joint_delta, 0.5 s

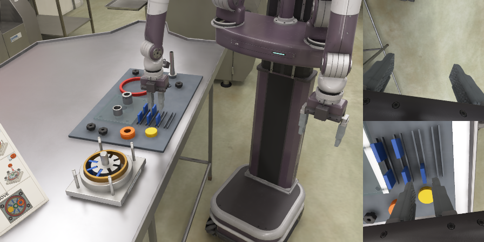R joints 16 38 36 92 0 14 -36, 409 -287 909, 0 0 -100, -34 94 0, 30. L joints 21 26 27 108 0 19 -21, 377 312 993, 0 0 -100, 0 100 0, 94. Torso joints 828. Base. Camera 1280 506 1630, -65 -51 -56, -59 80 -3

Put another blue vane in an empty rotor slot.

R500547508468497479503495
